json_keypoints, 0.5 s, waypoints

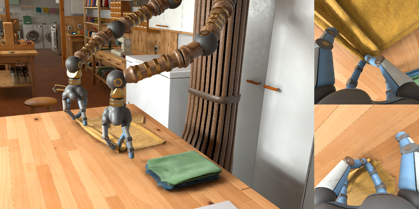R 821 -31 887, 0 0 -100, -100 -8 0, 0, tips 0 -10 177, 115 0 177, 1 5 173, -115 0 177. L 788 404 887, 0 0 -100, -100 -8 0, 0, tips 0 5 179, 115 0 177, 0 -15 179, -115 0 177. Base. Camera 1319 1535 1440, -52 -81 -28, -85 53 3
{"right": {"points": [821.5, -31.5, 1007.4, 831.4, -30.6, 887.4, 811.5, -32.2, 887.4], "thumb": [0.0, -10.2, 176.6], "index": [115.1, 0.0, 177.2], "middle": [0.5, 4.5, 172.7], "ring": [-115.3, 0.0, 177.1]}, "left": {"points": [787.9, 404.2, 1007.3, 777.6, 403.2, 887.4, 797.9, 404.8, 887.3], "thumb": [0.0, 5.3, 179.3], "index": [115.1, 0.0, 177.2], "middle": [0.5, -14.7, 179.1], "ring": [-115.4, 0.1, 177.0]}, "base": [0.0, 0.0, 0.000]}

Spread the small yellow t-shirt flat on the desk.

{"right": {"points": [826.8, -31.0, 1003.2, 837.5, -30.3, 883.2, 817.5, -31.8, 883.1], "thumb": [0.0, 9.1, 163.4], "index": [115.2, 0.0, 177.1], "middle": [-0.1, -17.1, 156.8], "ring": [-115.7, 0.0, 177.0]}, "left": {"points": [792.7, 404.6, 1003.6, 783.1, 404.0, 883.5, 803.1, 405.5, 883.6], "thumb": [0.0, -19.4, 162.0], "middle": [0.4, 20.6, 154.1], "ring": [-115.2, 0.0, 177.0]}}
